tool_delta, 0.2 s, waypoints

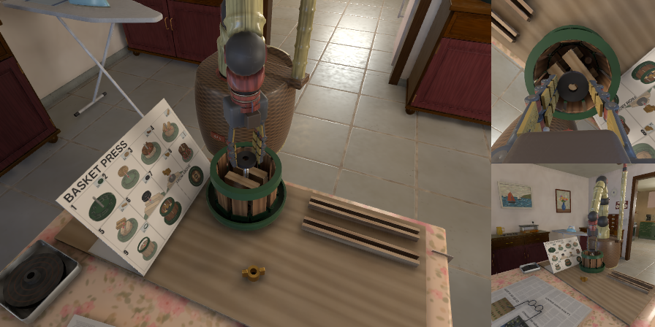R 0 536 553, 0 100 1, -91 0 -40, 55. Base. Camera 1519, 0 71 70, 100 0 0

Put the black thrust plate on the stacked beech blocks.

R500500500501500500492 B500500500
